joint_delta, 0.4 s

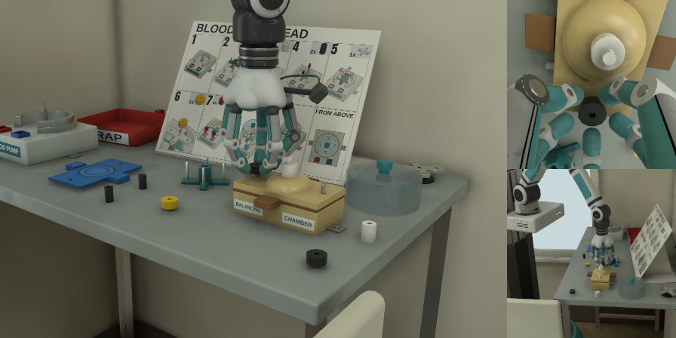R joints 13 33 112 0 35 -164, 541 -109 76, 0 0 -100, -87 49 0, 34, tips 0 -25 146, 24 -8 146, 15 20 147, -14 20 146, -24 -8 146. Torso joints 737. Base. Camera 2 -778 337, 59 75 -30, 79 -62 2

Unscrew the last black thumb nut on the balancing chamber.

R500498499497504898501t500500500i500500500m500501500r499500500l499500500
